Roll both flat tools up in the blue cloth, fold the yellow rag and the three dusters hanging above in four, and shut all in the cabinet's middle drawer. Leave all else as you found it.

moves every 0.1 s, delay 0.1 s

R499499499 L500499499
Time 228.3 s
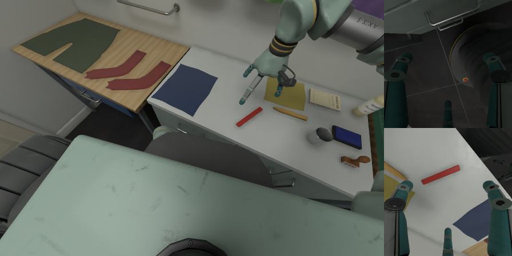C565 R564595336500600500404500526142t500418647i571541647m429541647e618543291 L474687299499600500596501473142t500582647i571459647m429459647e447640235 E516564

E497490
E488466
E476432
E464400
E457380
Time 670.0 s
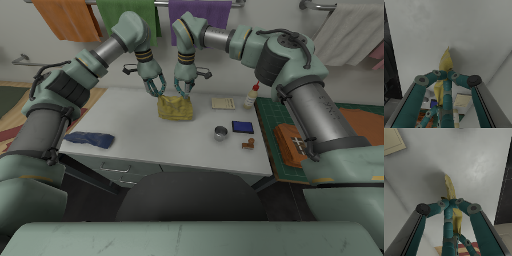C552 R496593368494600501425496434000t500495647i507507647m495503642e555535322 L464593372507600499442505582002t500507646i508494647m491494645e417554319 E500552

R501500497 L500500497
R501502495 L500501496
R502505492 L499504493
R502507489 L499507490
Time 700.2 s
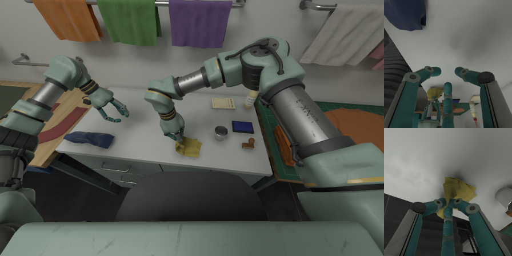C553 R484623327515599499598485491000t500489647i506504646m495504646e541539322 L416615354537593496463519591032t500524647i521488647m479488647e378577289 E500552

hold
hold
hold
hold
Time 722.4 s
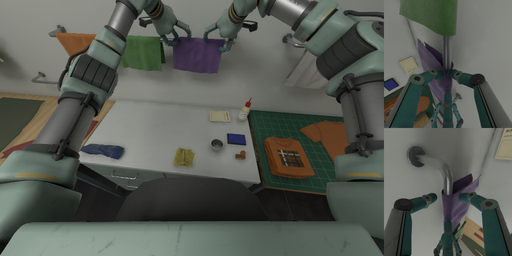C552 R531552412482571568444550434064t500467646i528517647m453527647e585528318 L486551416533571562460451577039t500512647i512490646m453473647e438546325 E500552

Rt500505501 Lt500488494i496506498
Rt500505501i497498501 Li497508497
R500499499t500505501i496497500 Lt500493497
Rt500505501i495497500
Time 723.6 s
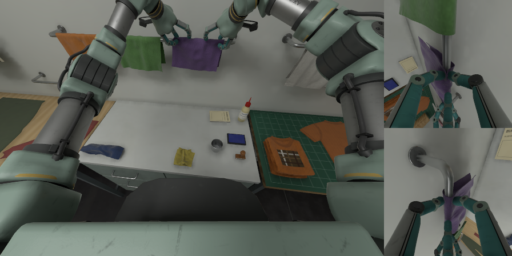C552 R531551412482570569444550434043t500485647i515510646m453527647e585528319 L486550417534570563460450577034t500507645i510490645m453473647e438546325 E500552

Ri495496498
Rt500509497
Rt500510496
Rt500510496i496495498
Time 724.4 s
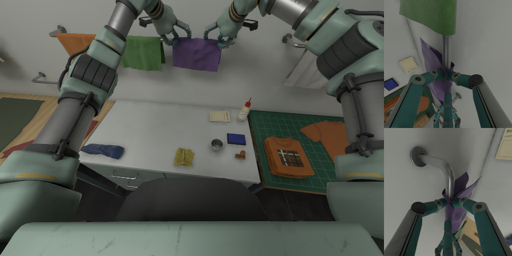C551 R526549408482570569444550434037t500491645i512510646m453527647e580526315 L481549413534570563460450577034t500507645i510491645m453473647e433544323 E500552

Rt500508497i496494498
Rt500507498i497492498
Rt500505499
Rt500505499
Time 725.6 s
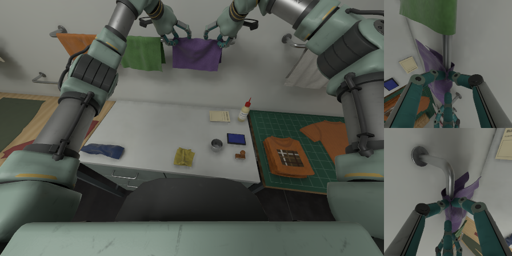C551 R526548408482570569444550435034t500495646i512509646m453527647e580526315 L481549414534570563460450577034t500508645i510491645m453473647e433544323 E500552

hold
hold
hold
R499506501
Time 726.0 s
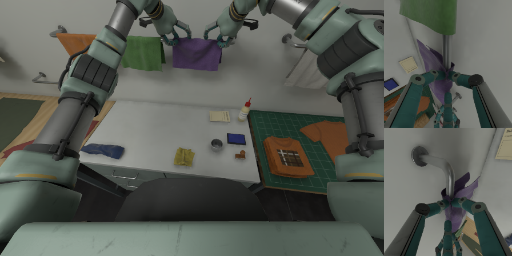C551 R526548408482570569444550435034t500495646i512509646m453527647e580526315 L481549414534570563460450577034t500508645i510491645m453473647e433544323 E500552

R499505500 L499502499
L499502498
R500504499 L499501498
R500503498 L499500497
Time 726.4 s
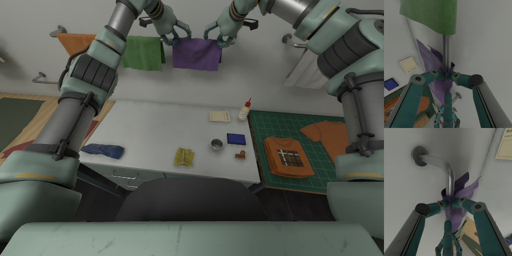C551 R526548408482570569444550434034t500495646i512509646m453527647e580526315 L481549413534570563460450577034t500507645i510492645m453473647e433544323 E500552

L498500497
R500502497 L498499496
R500501496 L498499496i496507497
R500500496 L499498496t500493497
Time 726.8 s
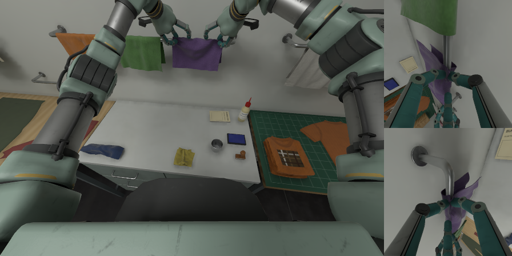C552 R531550411481570569444550434033t500495646i511507645m453527647e586527318 L485550416533570563460450577033t500506645i511493645m453473647e438546325 E500552

R501500496 L499497496
R501499496 L499497495
R501498495 L499496495
L499496495
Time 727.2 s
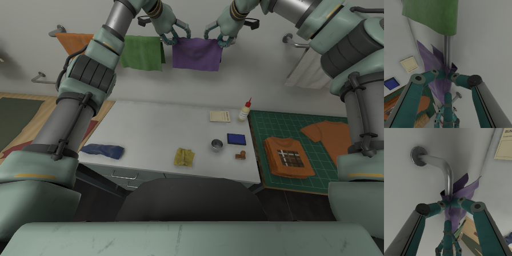C552 R531550410481571568444550434032t500495646i511507645m453527647e587527317 L485550415533571562460451577033t500505645i511493645m453473647e437546325 E500552

R500497496t500505498 L498496495
R500496496
R500496495 L498496495
R500496495
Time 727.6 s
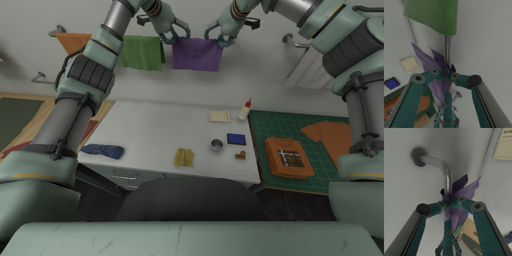C552 R531549409482571568444550434032t500496646i511507645m453527647e587526317 L485549414533571562460451577032t500505645i511493645m453473647e436546325 E500552

R500496496 L499496495
R500496496 L499496496
L499496496
R500497496 L499497496
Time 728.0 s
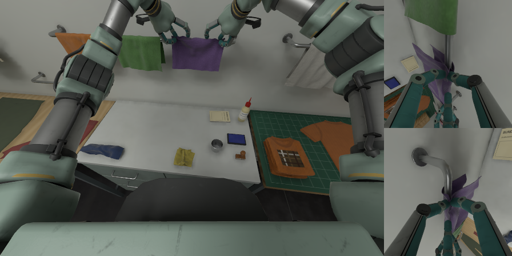C552 R531549408482571568444550434032t500496646i512507645m453527647e588526317 L484548413533571562460451577032t500505645i511493645m453473647e436546325 E500552

R500497497 L499497496
hold
hold
hold
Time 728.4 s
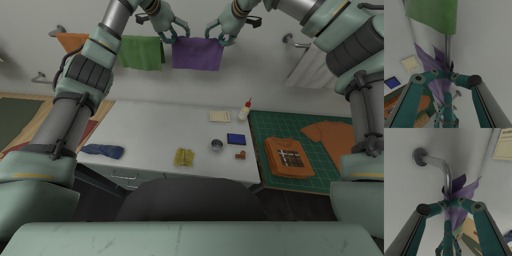C552 R532548408482571568444550434032t500496646i512507645m453527647e588526316 L484548413533571562460451577032t500505645i511493645m453473647e435546325 E500552

hold
hold
hold
hold
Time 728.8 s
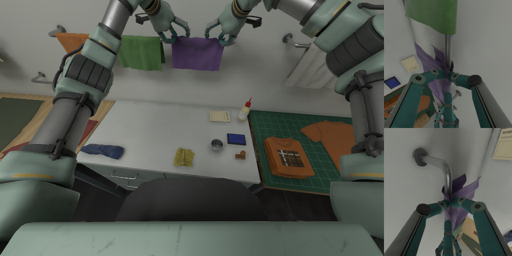C552 R532548408482571568444550434032t500496646i512507645m453527647e588526316 L484548413533571562460451577032t500505645i511493645m453473647e435546325 E500552

hold
hold
hold
R499496496 L499496496
R499492493 L499493493
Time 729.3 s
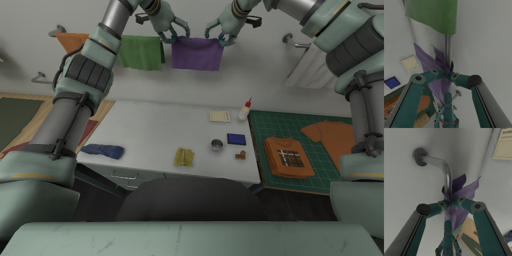C552 R532548408482571568444550434032t500496646i512507645m453527647e588526316 L484548413533571562460451577032t500505645i511493645m453473647e435546325 E500552

R499487489 L498487489
R499482485 L498482485
R499479482 L497479481
R499478480 L497477479
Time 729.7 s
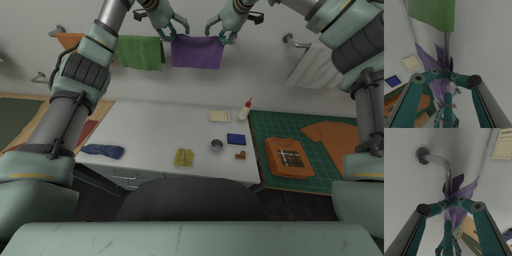C552 R531544404481571568444550434032t500496646i512507645m453527647e589523315 L484543409533570563460451577032t500505645i511493645m453473647e434544324 E500552

R499478478 L496478478
R498480478 L496480478
R498483477 L497483477
R498486477 L496486476
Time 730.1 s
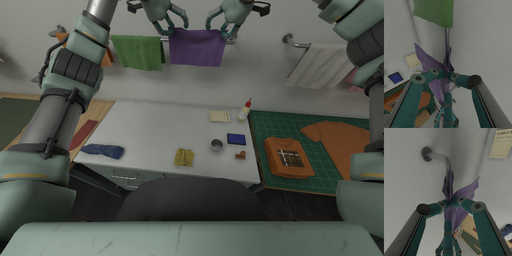C552 R531537398481570569444550434032t500496646i512507645m453527647e591519312 L483537403533570563460450577032t500505645i511493645m453473647e430542324 E500552

R498489476 L496489476
R498491476 L497492475
R497495475 L497495475e490505498
R497497475 L497497474
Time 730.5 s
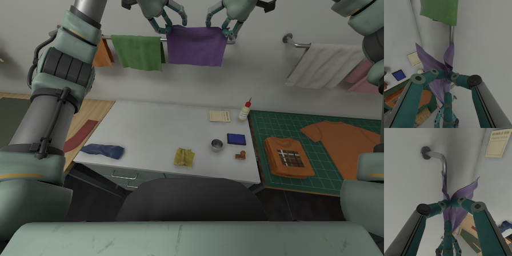C552 R530535391482570569444550434032t500496646i511507645m453527647e594516310 L482534396533570563460450577032t500505645i511493645m453473647e425541322 E500552

R497499475 L497499474
R498500474 L497500474
R497500473 L497501473
R497500473 L496501472
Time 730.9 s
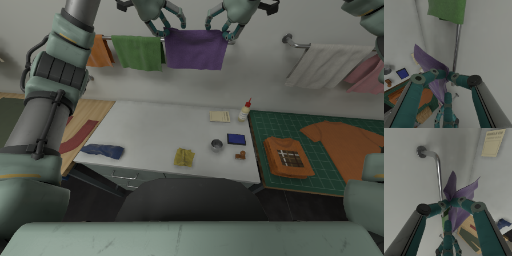C552 R526536381481570568444550433032t500496646i511507645m453527647e594516306 L477536386533570563459450576032t500505645i511493645m453473647e417544319 E500552

R497501472 L496502472
R497502473 L496502472
R497503474 L497503474
R498504477 L498503477499500501500
